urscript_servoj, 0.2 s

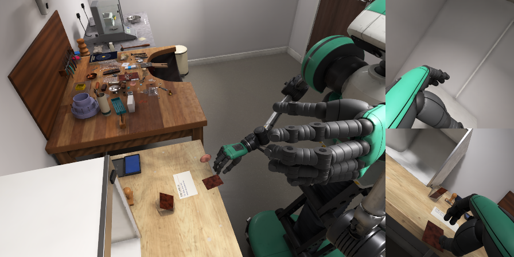R joints -14 41 -30 121 -39 -30 69, 424 -138 55, 57 13 -81, 79 18 59, 28, tips 15 25 124, 24 68 125, 7 68 125, -10 40 66, -21 39 60. L joints 57 16 5 126 11 -87 77, 498 266 660, 86 -50 -11, -51 -80 -31, 96, tips 15 12 123, 21 -106 124, 4 -106 125, -13 -107 122, -28 -104 102. Torso joints 391. Camera 645 467 854, -13 -74 -66, -97 22 -5
servoj([-0.2364, 0.7158, -0.5215, 2.1044, -0.6739, -0.5290, 1.2125]) # right
rq_move(179) # right
set_thumb([0.015, 0.025, 0.124]) # right
set_index([0.024, 0.068, 0.125]) # right
set_middle([0.007, 0.068, 0.125]) # right
set_ring([-0.010, 0.040, 0.066]) # right
set_little([-0.021, 0.039, 0.060]) # right
servoj([1.0004, 0.2854, 0.0927, 2.1930, 0.1936, -1.5144, 1.3399]) # left
rq_move(0) # left
set_thumb([0.015, 0.012, 0.123]) # left
set_index([0.021, -0.106, 0.124]) # left
set_middle([0.004, -0.106, 0.125]) # left
set_ring([-0.013, -0.107, 0.122]) # left
set_little([-0.028, -0.104, 0.102]) # left
set_torso([0.391])

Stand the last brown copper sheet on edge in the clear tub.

servoj([-0.3696, 0.5364, -0.4324, 1.9962, -1.0460, -0.3965, 1.4021]) # right
rq_move(180) # right
set_index([0.023, 0.068, 0.125]) # right
servoj([0.9966, 0.2852, 0.0930, 2.1933, 0.1924, -1.5119, 1.3400]) # left
